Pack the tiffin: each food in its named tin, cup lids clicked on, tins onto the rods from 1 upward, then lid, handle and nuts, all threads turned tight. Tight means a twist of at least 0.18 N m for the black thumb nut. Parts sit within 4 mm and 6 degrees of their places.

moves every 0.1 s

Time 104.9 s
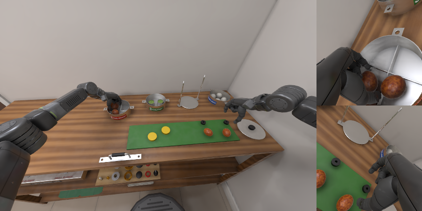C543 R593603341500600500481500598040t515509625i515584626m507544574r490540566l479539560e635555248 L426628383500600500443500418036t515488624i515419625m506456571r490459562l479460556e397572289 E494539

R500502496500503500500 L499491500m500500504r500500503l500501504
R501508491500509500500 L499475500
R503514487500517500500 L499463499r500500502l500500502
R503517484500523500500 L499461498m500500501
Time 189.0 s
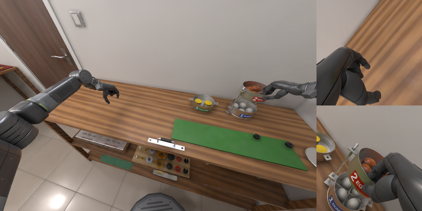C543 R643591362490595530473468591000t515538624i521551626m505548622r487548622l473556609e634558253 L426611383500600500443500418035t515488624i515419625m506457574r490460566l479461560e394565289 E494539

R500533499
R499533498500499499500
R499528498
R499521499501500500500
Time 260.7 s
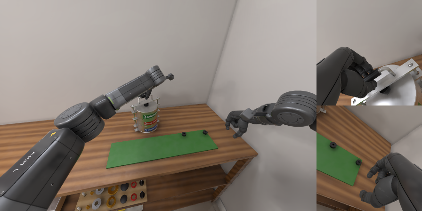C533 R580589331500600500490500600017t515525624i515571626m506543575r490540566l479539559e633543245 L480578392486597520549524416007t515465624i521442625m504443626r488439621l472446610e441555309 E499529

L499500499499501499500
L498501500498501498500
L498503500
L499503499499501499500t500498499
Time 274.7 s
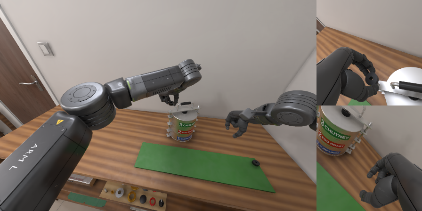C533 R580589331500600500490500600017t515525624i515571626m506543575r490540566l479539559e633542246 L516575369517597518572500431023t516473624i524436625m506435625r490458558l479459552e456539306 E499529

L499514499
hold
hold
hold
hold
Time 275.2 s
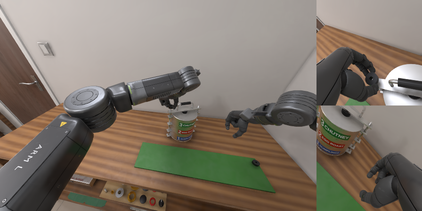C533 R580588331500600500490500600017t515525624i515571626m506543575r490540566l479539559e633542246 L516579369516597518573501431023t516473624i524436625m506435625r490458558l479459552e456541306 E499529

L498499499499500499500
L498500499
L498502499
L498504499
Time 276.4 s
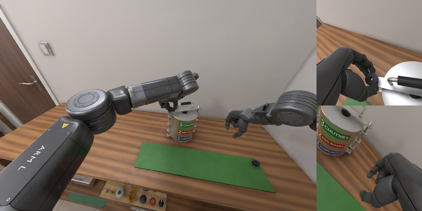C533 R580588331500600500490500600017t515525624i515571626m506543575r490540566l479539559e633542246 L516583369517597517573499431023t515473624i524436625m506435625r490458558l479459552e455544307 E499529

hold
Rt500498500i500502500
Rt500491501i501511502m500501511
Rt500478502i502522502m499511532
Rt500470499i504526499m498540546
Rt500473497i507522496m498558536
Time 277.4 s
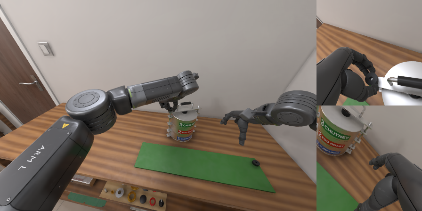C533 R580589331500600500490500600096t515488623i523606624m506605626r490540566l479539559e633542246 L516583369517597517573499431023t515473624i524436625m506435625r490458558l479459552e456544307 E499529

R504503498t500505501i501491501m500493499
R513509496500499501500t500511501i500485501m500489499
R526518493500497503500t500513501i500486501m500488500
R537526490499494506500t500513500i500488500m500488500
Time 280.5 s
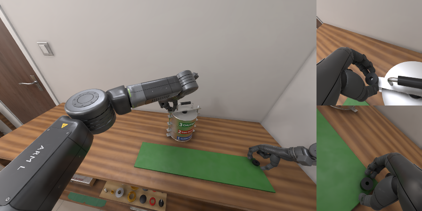C533 R622633321477597492468500595041t515519624i524575625m506575625r490540566l479539559e635568228 L516583369517597517573499431023t516473625i524436625m506435625r490458559l478459553e455544307 E499529

hold
Rt500503500i500497500m500498500
Rt500505500i500495500m500496500
Ri500495500
Rt500504500i500495500m500496500
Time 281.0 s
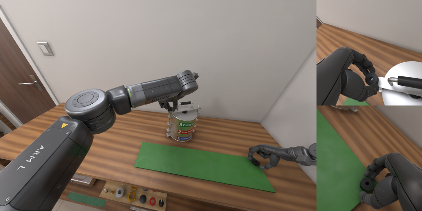C533 R622633321477597492468500595033t515523624i524570625m506572625r490540566l479539559e635568228 L516583369517597517573499431023t516473625i524436625m506435625r490458559l478459553e455544307 E499529

Rt500503500i500495500m500496500
Rt500503500i500495500m500496500
Rt500503500i500495500m500496500
Rt500504500i500495500m500496500
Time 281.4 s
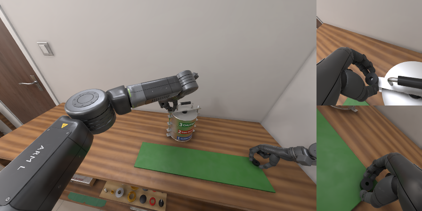C533 R622633321477597492468500595025t515525624i524565626m506567625r490540566l479539559e635568228 L516583369517597517573499431023t516473625i524436625m506435625r490458559l478459553e455544307 E499529

Rt500499500i500500499m500496500
Ri500501499m500496500
Rt500504499i500497499m500500499r500500499
Rt501510498i499494499m500499499r500500497l500500498
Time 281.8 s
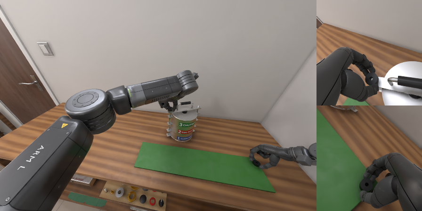C533 R622632321477597492468500595025t515524624i524564625m506564625r490540566l479539559e635568228 L516583369517597517573499431023t516473625i524436625m506435625r490458559l478459553e455544307 E499529

Rt500508499i499496500m500501500
Rm500499500r500500497l501500497
Rt501506499i499496499m500498499r500500497
Ri500495499m500497499r500500497l501501498
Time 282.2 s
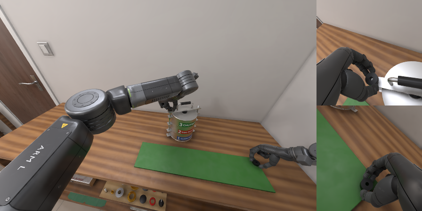C533 R622632321477597492468500595023t514526624i524564626m506565625r490540562l479539556e635568228 L516583369517597517573499431023t516473625i524436625m506435625r490458559l478459553e455544307 E499529

R499497499l500501498
R499489499t501507499r500501498
R498481499i499495499l500501498
R494478502r499501498
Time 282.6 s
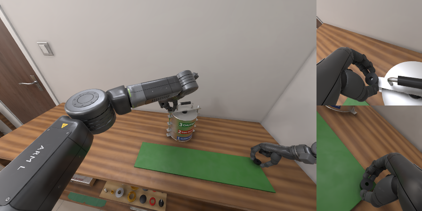C533 R622629321477597492468500595023t515526625i524563626m506565625r491541560l479541554e635569227 L516583369517597517573499431023t516473625i524436625m506435625r490458559l478459553e455543307 E499529

R489478508500498500500
R481477516500497499500r500501499l500500499 L499499499
R474476522500496500500t502508498r500501499
R470475525500495500500i499495498
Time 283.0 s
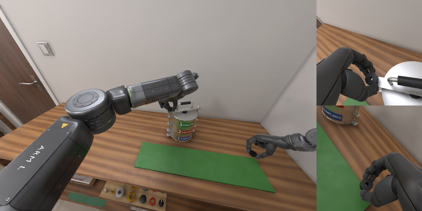C533 R614619328478597491464500593023t515526625i524563626m506565625r490542558l478541553e636560234 L516583369517597517573499431023t516473625i524436625m506435625r490458559l478459553e455544307 E499529

R469474527500494500500i499494498r500501499
R468475527500493500500t501508498r500501499l500500499
R467474528500492500500t501509498r500501498
R467474528500492500500l500501499
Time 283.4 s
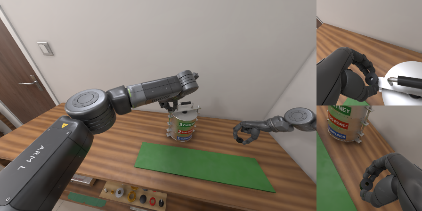C533 R601609340479597488454501589022t515527624i524563626m506565625r490543557l478541552e631543250 L516583369517597517573499431023t516473625i524436625m506435625r490458559l478459553e455543307 E499529

R468474527501492500500
R468474527501492500500t502509498
R468475527500492500500
R467474528500492500500
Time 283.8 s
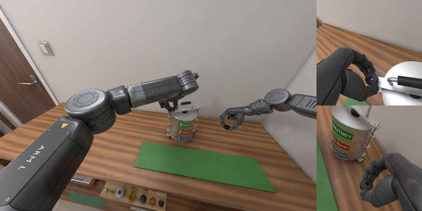C533 R588598352481597486444501583022t515527624i524563626m506565625r490543556l478542551e623535265 L516583369517597517573499431023t516473625i524436625m506435625r490458559l478459553e455543307 E499529

R468474527500492500500
R468474527501492500500
R468474527501493500500
R467474528501493500500e471501532
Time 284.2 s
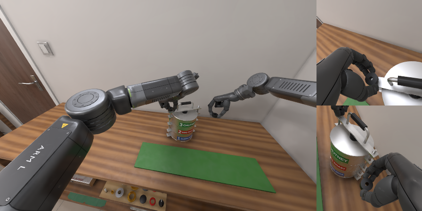C533 R574588364482597484434500576022t515527624i524563626m506565625r490543556l478542551e612531279 L516583368517597517573499431023t516473625i524436625m506435625r490458559l478459553e455543307 E499529

R468474527500494500500e469505533
R471478524500495500500e470509530
R474480521500496500500e469508527 Lt500493498i499503499
R480486516e475507519
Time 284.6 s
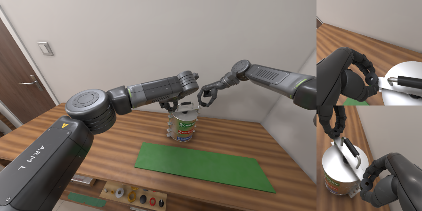C533 R562579375484597482428501570022t515527624i524563626m506565625r490543556l478542551e599534292 L516583368517597517573499431023t515473624i524436625m506435625r490458559l478459553e455544307 E499529

R486492509501499500500e487511513
R493501503
R498507501
R499506499
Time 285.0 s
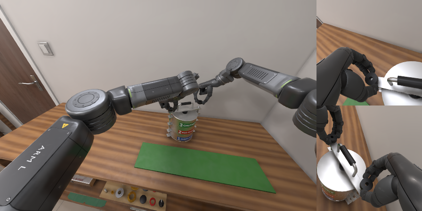C533 R559579378484597483428500569022t515527624i524563626m506565625r490543556l478542551e595537295 L516583368517597517573499431023t515473624i523436625m506435625r490458559l478459553e456544307 E499529

hold
hold
hold
R500500498500499500500
R501501498
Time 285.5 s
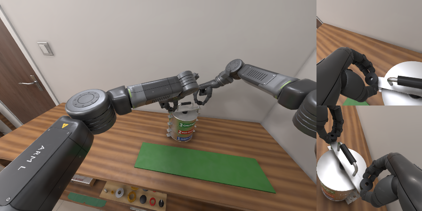C533 R559580378484597483427500569022t515527624i524563626m506565625r490543556l478542551e596537295 L516583368517597517573499431023t515473624i524436625m506435625r490458559l478459553e455544307 E499529

R500502498e497498503
R499503499
R498503499
R498504498
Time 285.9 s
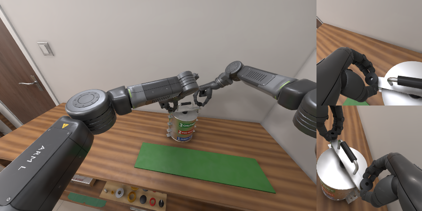C533 R559582378484597483427500569022t515527624i524563626m506565625r490543556l478542551e595537295 L516584368517597517573499431023t515473624i523436625m506435625r490458559l478459553e456544307 E499529

R499504498
R499504499
R499503499
R499501498e498499501
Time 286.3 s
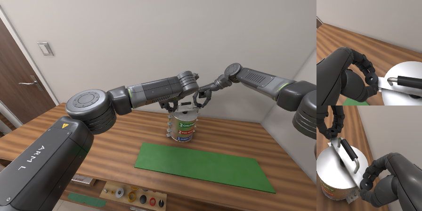C533 R559584378484597483427500569022t515527624i524563626m506565625r490543556l478542551e596538295 L516584368517597517573499431023t515473624i523436625m506435624r490458559l478459553e456544307 E499529

R499500498e497499501 Le501498498
Rt502507499i498493498e498500501
hold
Lt501492498m500503499
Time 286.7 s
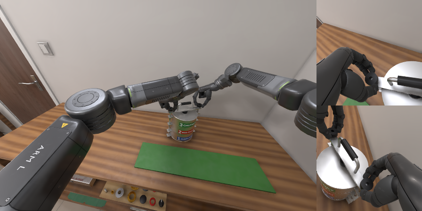C533 R559583378483597483427500569022t515527624i524563625m506565625r490543556l478542551e595537295 L516583368517597517573499431023t515473624i524436625m506435624r490458559l478459553e456543307 E499529

R500500498499501500500t502506499i499495499 L499498499500501500500t501493499
R500500498499505500500t501502500i500498500m500499500 L499499498500505500500
R500500498500511500500t500499500i500501500m500501500 L498499498500512500500
R501500497500526499500 L498499499500526499500i500503500m500502500
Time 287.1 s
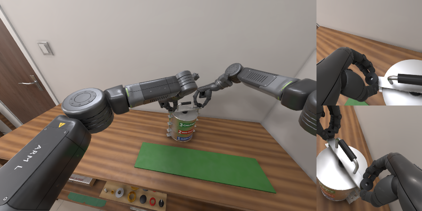C533 R559583378482597484433500574024t515526625i524564626m506566625r490543556l478542551e597535293 L516583368518597515567499425022t516473624i524435625m506435624r490458559l478459553e453543307 E499529

R501500497500540499500 L498499500500539499500t499495499m500501500e458504503
R500498497501540500500m500499500 L498499500500540499500r500501501
R499498497501533500500t500501500i500498500 L499500500500533500500l500501501
R500498498500528500500 L499500500500528500500t499497499i499503499m500501500r500501502
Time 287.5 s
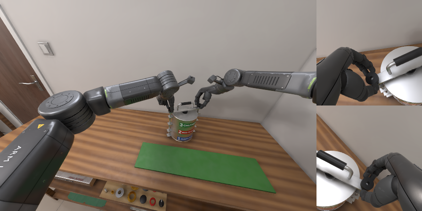C533 R559584378477597495480500598025t515526624i524565626m507567626r490543556l478542551e601521284 L516583369524597504519499402023t516473624i524435626m506435625r490458559l478459554e438546308 E499529

R501498497500527500500t500501500i500497499m500498499e484474494 L499499500500527499500l501501502
R500498497500527500500t500501500m500498499e492487496 L499499500500527499500t498498499i500502499m501500500r500500502e486504499
R499499497500528500500i499497499e497497500 L500500500500527500500t498498500m501500500r500500502l501500502
R499498497500529500500e498502504 L500499500500528500500t498497500i500503500m500501500l500500502
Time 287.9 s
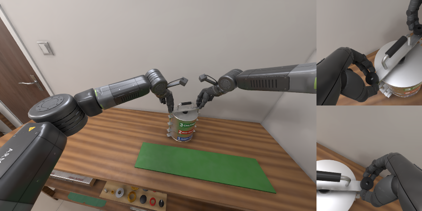C533 R560584378476597504520500598024t515527625i525565626m507566625r490543556l478542551e597514282 L516583369523597494479499402024t516474624i524435625m507435625r490459562l479460556e432548307 E499529

R499498497500530500500e498506507 L500499499500529500500t499494499i499504499m499502499l500500501e498508501
R499499498500532500500i499496499e497513512 L500499500500531500500t500495499r500500499l500500499
R498499498500536500500e496522518 L500499500500536500500t500496499i499503499
R498498498500538500500e496535525 L500499500500539499500t500497499i500502500m500501500
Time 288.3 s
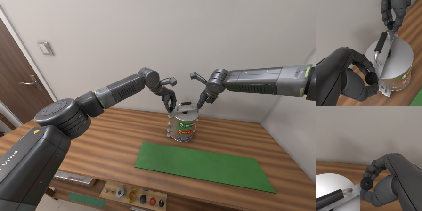C533 R559584378481597515563500578024t515526625i524565626m507566625r490543556l478542551e596519286 L516583369518597483437498423023t516473625i524436625m506435625r490459562l479460556e433552308 E499529

R499498497500530500500t500501500i498496499m500498500e497533521 L500499499501530499500t499498499
R500498497500515500500 L500499498501514499500m501500500r500500501l500500501
Rt501502499i499496499
Lr500500502l500500502
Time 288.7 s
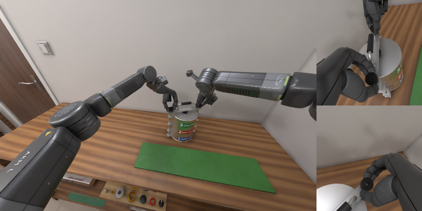C533 R559584377486597520582500558024t515526625i523564626m507565625r490543556l478542551e595527291 L516583368514597479418500442024t515474624i524436626m507435625r490459562l478460556e439554308 E499529

R499498498500500500500 Lt500495499m500501500l500500501
Rt500503500m500498499 Lr499500500l501500500
Ll501500499
Lr500500498
Ri499495499m499499499 Ll500500499
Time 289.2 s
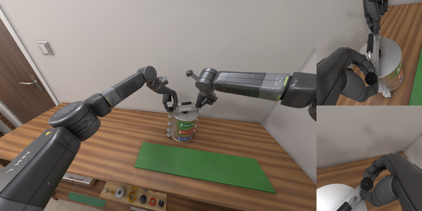C533 R559584378486597520582500557023t515526625i524564626m507565625r490543556l478542551e595528292 L516583368514597479419500442023t515473624i524436626m507434625r490459562l479460556e439554309 E499529

R499498498500497500500t500499499i499500499m499504499 L499499498500498501500t500498500m500501500r500500499
R499498498500492499500i499501499 L499499498500494501500t500499500i500501500m500501500r500500501l500500501
R500498498500483499500t500498499m500504500 L498499498500484500500t500501500i500499500m500499500
R501498499500471500500t500498500i500500499 L497499498500471500500t500502500i500498500m500498500
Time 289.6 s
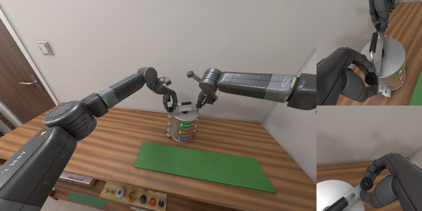C533 R559584377483597517570500571028t515525624i523566625m506569624r490543556l478542551e598528290 L516583368517597482430499429025t515475624i524435626m507433625r490459563l479460557e436554308 E499529

R501498500500462501500i500500499 L498499497500462500500t501502500i500497500m500497500
R500499500500459500500m501500501e521507486 L498499497501459500500t500502500i500498500
R500499501500460500500e513503490 L498499498500460500500t501500500
R499498501501460501500i501500500 L498499498500461499500t500499500i500499500
